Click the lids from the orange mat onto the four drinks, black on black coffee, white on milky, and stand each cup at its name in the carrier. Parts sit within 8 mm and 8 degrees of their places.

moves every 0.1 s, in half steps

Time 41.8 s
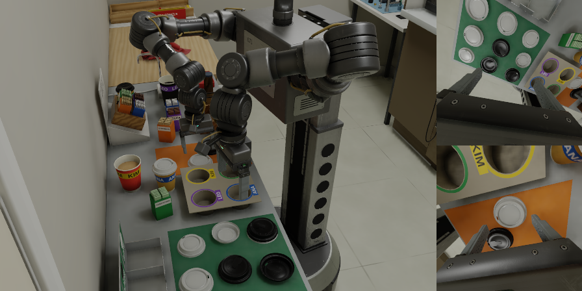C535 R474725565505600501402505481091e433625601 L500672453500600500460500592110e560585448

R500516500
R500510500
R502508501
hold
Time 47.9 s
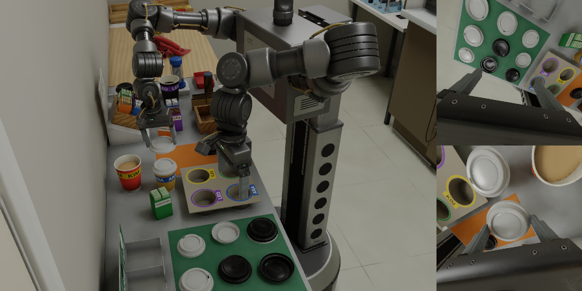C535 R442709555513599498402513513086e429617613 L500672453500600500460500592110e560585448

R476478469500574500500
R476492469500574500500
R474492468500574500500
R476492469500572500500
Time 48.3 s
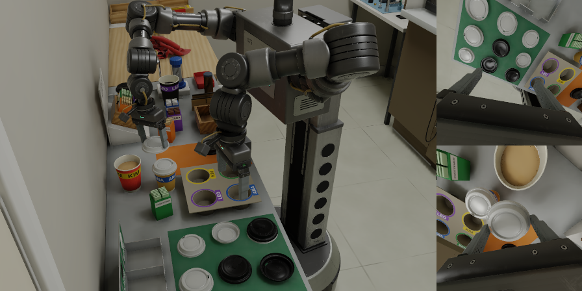C535 R436706549511599492421513560086e429619613 L500672453500600500460500592110e560585448

R476490469500574500500e502506488
R475492471500574500500e503506486
R473492470500574500500e504508484
R475492471499574502500e507504481
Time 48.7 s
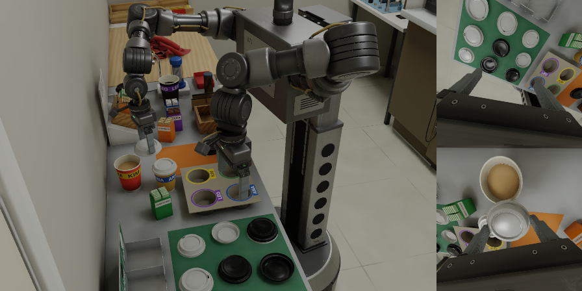C535 R431704543506599488461513591086e429621610 L500672453500600500460500592110e560585448

R473492470499574502500e512488479
R475490471500574500500e515490474
R475490471500574500500e515498467
R474492473500574500500e518492466
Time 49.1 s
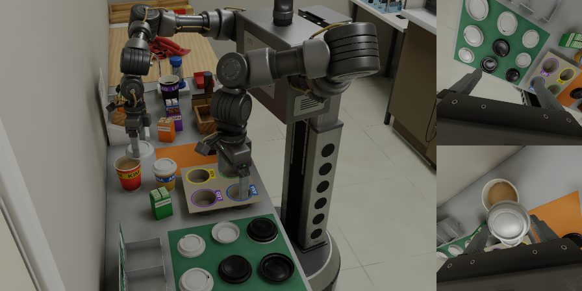C535 R426702537499599487513513598086e432620605 L500672453500600500460500592110e560585448

R474492473499570502500e520490465
R477492476499564502500e520492465
R482492480500552500500e521490469
R488494487500538500500e516492474
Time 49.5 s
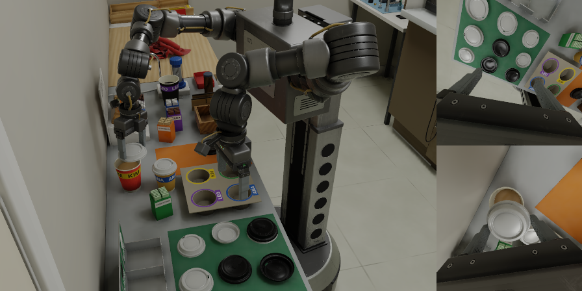C535 R421701532493599489553513583086e436618598 L500672453500600500460500592110e560585448

R492496493500524500500e510496485
R495498496500512500500
R498500499
hold
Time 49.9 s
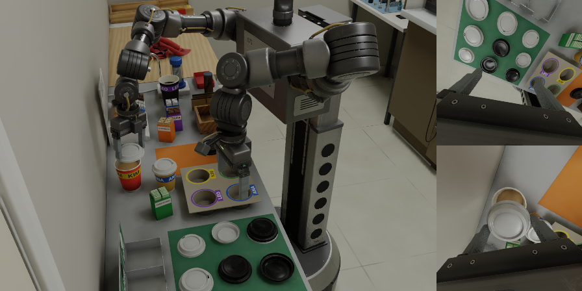C535 R420701531492599490563513577086e437617596 L500672453500600500460500592110e560585448

hold
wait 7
R493510506
R485522511
R478538517
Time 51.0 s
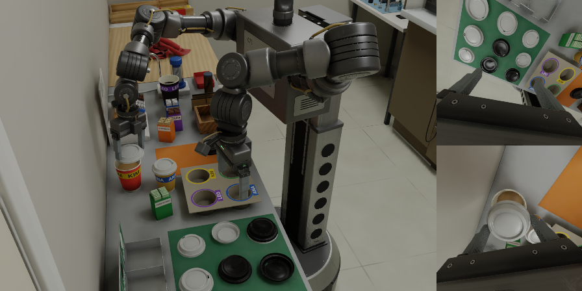C535 R419703531492599490562513577086e436619597 L500672453500600500460500592110e560585448

R476544517
R484540513
R494530504
R500520500
